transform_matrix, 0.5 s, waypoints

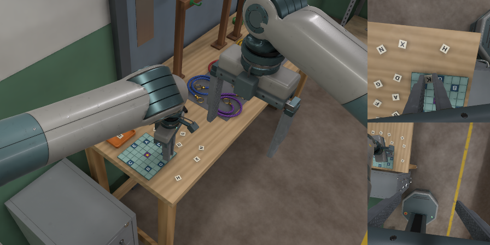R 561 -58 487, 0 0 -100, 0 -100 0, 128. L 695 227 39, 0 0 -100, -97 -24 0, 18. Camera 121 -224 989, 56 39 -73, 62 -78 6
right matrix: 1.000 -0.001 -0.002 0.561 -0.001 -1.000 0.000 -0.058 -0.002 0.000 -1.000 0.487; gripper: 0.128
left matrix: 0.240 -0.971 -0.001 0.695 -0.971 -0.240 0.004 0.227 -0.004 0.000 -1.000 0.039; gripper: 0.018

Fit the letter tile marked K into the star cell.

right matrix: 1.000 -0.001 -0.001 0.562 -0.001 -1.000 -0.001 -0.057 -0.001 0.001 -1.000 0.487
left matrix: 0.019 -1.000 -0.005 0.667 -1.000 -0.019 -0.001 0.297 0.001 0.005 -1.000 0.029; gripper: 0.010
